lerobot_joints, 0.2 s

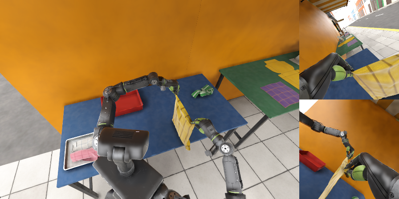R joints 55 54 -42 106 128 -38 -48, 494 -99 1134, 27 72 -64, 22 60 77, 0, tips 15 50 122, 24 56 127, 2 49 126, -12 47 122, -28 49 109. L joints 105 42 -85 83 95 -51 16, 616 122 1170, 18 -29 -94, -83 47 -30, 0, tips 13 -43 125, 22 -51 126, 6 -52 126, -13 -47 122, -28 -49 110. Torso joints 415. Base. Camera -52 -202 1909, 51 44 -74, 64 -77 -2
{"right_j1.pos": 54.8, "right_j2.pos": 54.1, "right_j3.pos": -41.8, "right_j4.pos": 105.9, "right_j5.pos": 127.9, "right_j6.pos": -38.0, "right_j7.pos": -47.9, "right_grip.pos": 0, "right_thumb_x.pos": 15.1, "right_thumb_y.pos": 50.0, "right_thumb_z.pos": 122.4, "right_index_x.pos": 23.7, "right_index_y.pos": 55.6, "right_index_z.pos": 126.9, "right_middle_x.pos": 1.7, "right_middle_y.pos": 48.9, "right_middle_z.pos": 126.3, "right_ring_x.pos": -12.0, "right_ring_y.pos": 47.0, "right_ring_z.pos": 121.8, "right_little_x.pos": -28.0, "right_little_y.pos": 49.1, "right_little_z.pos": 108.9, "left_j1.pos": 104.6, "left_j2.pos": 42.1, "left_j3.pos": -85.0, "left_j4.pos": 83.2, "left_j5.pos": 95.1, "left_j6.pos": -50.6, "left_j7.pos": 16.0, "left_grip.pos": 0, "left_thumb_x.pos": 12.7, "left_thumb_y.pos": -42.6, "left_thumb_z.pos": 125.4, "left_index_x.pos": 22.3, "left_index_y.pos": -50.9, "left_index_z.pos": 125.9, "left_middle_x.pos": 6.4, "left_middle_y.pos": -52.0, "left_middle_z.pos": 126.5, "left_ring_x.pos": -12.5, "left_ring_y.pos": -47.1, "left_ring_z.pos": 121.9, "left_little_x.pos": -28.0, "left_little_y.pos": -49.3, "left_little_z.pos": 109.6, "t1.pos": 415.2, "forward.pos": 0.0, "left.pos": 0.0, "turn_left.pos": 0.0}

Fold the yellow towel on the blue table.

{"right_j1.pos": 52.2, "right_j2.pos": 54.9, "right_j3.pos": -41.8, "right_j4.pos": 108.8, "right_j5.pos": 127.2, "right_j6.pos": -35.7, "right_j7.pos": -48.2, "right_grip.pos": 0, "right_thumb_x.pos": 19.5, "right_thumb_y.pos": 78.1, "right_thumb_z.pos": 105.5, "right_index_x.pos": 18.8, "right_index_y.pos": 32.0, "right_index_z.pos": 116.0, "right_middle_x.pos": 5.2, "right_middle_y.pos": 36.8, "right_middle_z.pos": 119.1, "right_ring_x.pos": -12.0, "right_ring_y.pos": 47.6, "right_ring_z.pos": 121.9, "right_little_x.pos": -27.9, "right_little_y.pos": 49.7, "right_little_z.pos": 108.9, "left_j1.pos": 103.5, "left_j2.pos": 44.9, "left_j3.pos": -85.1, "left_j4.pos": 86.9, "left_j5.pos": 94.3, "left_j6.pos": -49.5, "left_j7.pos": 17.3, "left_grip.pos": 0, "left_thumb_x.pos": 19.8, "left_thumb_y.pos": -82.9, "left_thumb_z.pos": 104.4, "left_index_x.pos": 18.2, "left_index_y.pos": -27.8, "left_index_z.pos": 114.4, "left_middle_x.pos": 5.1, "left_middle_y.pos": -38.8, "left_middle_z.pos": 119.3, "left_ring_x.pos": -12.5, "left_ring_y.pos": -47.1, "left_ring_z.pos": 122.0, "left_little_x.pos": -27.9, "left_little_y.pos": -49.3, "left_little_z.pos": 109.6, "t1.pos": 415.2, "forward.pos": 0.1, "left.pos": -0.2, "turn_left.pos": 0.0}
